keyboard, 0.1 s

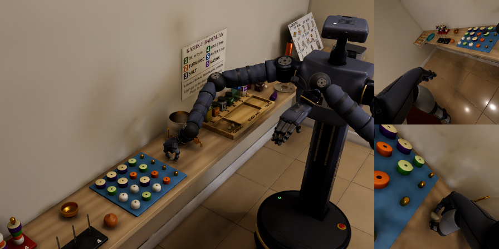R -58 1177 1566, 5 100 8, -84 0 55, 12, tips 15 28 124, 15 67 125, 7 44 74, -10 40 66, -22 39 60. L 380 825 1245, 0 100 0, 86 0 52, 96, tips 15 12 123, 21 -106 124, 4 -106 125, -13 -107 122, -28 -104 102. Base. Camera 1192, 1 53 85, 100 -1 0

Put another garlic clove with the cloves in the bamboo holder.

R> x5 thumb 0 1 0 index 0 -1 0
